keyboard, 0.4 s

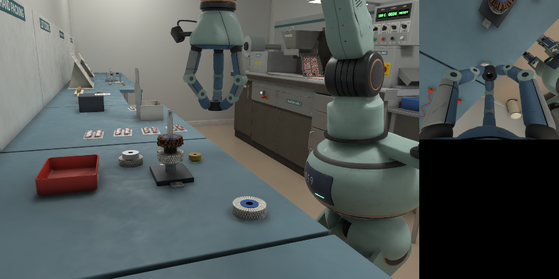R 12 78 570, -1 100 1, 91 0 41, 22, tips 0 -18 146, 17 11 145, -16 10 146. Base. Camera 264, 0 26 97, 100 -2 0

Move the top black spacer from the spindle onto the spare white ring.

> d47 f43 s49 q9 x15
